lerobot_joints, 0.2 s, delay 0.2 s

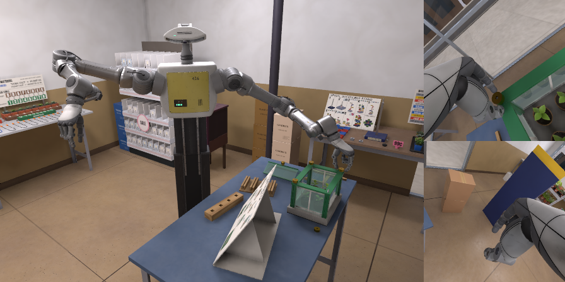R joints 51 109 -60 136 60 -54 72, 520 -453 441, 0 0 -100, 98 -21 0, 21, tips 14 24 134, 17 77 136, 7 47 80, -11 43 71. L joints -21 59 13 99 34 -59 49, 400 745 186, 0 -1 -100, -70 -72 1, 17, tips 15 -27 134, 16 -74 136, 7 -47 80, -11 -44 71. Torso joints 899. Base. Camera 1613 0 851, -93 7 -37, 9 100 -2
{"right_j1.pos": 50.8, "right_j2.pos": 108.7, "right_j3.pos": -59.6, "right_j4.pos": 135.7, "right_j5.pos": 59.5, "right_j6.pos": -53.8, "right_j7.pos": 72.1, "right_grip.pos": 21, "right_thumb_x.pos": 14.3, "right_thumb_y.pos": 24.4, "right_thumb_z.pos": 134.1, "right_index_x.pos": 16.8, "right_index_y.pos": 77.0, "right_index_z.pos": 135.5, "right_middle_x.pos": 6.9, "right_middle_y.pos": 46.8, "right_middle_z.pos": 80.3, "right_ring_x.pos": -10.7, "right_ring_y.pos": 43.4, "right_ring_z.pos": 71.4, "left_j1.pos": -20.8, "left_j2.pos": 58.6, "left_j3.pos": 12.7, "left_j4.pos": 99.3, "left_j5.pos": 33.6, "left_j6.pos": -59.5, "left_j7.pos": 49.5, "left_grip.pos": 17, "left_thumb_x.pos": 14.7, "left_thumb_y.pos": -27.0, "left_thumb_z.pos": 133.9, "left_index_x.pos": 16.4, "left_index_y.pos": -74.4, "left_index_z.pos": 135.6, "left_middle_x.pos": 6.9, "left_middle_y.pos": -47.0, "left_middle_z.pos": 80.1, "left_ring_x.pos": -11.0, "left_ring_y.pos": -43.6, "left_ring_z.pos": 71.1, "t1.pos": 898.8, "forward.pos": 0.0, "left.pos": 0.0, "turn_left.pos": 0.0}

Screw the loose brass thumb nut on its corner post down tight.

{"right_j1.pos": 50.7, "right_j2.pos": 108.9, "right_j3.pos": -59.7, "right_j4.pos": 136.0, "right_j5.pos": 59.4, "right_j6.pos": -53.6, "right_j7.pos": 72.3, "right_grip.pos": 20, "right_thumb_x.pos": 13.9, "right_thumb_y.pos": 24.1, "right_thumb_z.pos": 134.1, "right_index_x.pos": 16.4, "right_index_y.pos": 77.3, "right_index_z.pos": 135.5, "right_middle_x.pos": 6.7, "right_middle_y.pos": 46.9, "right_middle_z.pos": 80.1, "right_ring_x.pos": -10.7, "right_ring_y.pos": 43.4, "right_ring_z.pos": 71.4, "left_j1.pos": -11.8, "left_j2.pos": 51.9, "left_j3.pos": 11.1, "left_j4.pos": 98.5, "left_j5.pos": 17.4, "left_j6.pos": -81.3, "left_j7.pos": 73.9, "left_grip.pos": 16, "left_thumb_x.pos": 14.5, "left_thumb_y.pos": -26.6, "left_thumb_z.pos": 133.9, "left_index_x.pos": 16.3, "left_index_y.pos": -74.0, "left_index_z.pos": 135.6, "left_middle_x.pos": 6.7, "left_middle_y.pos": -46.6, "left_middle_z.pos": 79.5, "left_ring_x.pos": -11.0, "left_ring_y.pos": -43.8, "left_ring_z.pos": 70.4, "t1.pos": 899.0, "forward.pos": 0.0, "left.pos": 0.0, "turn_left.pos": 0.0}
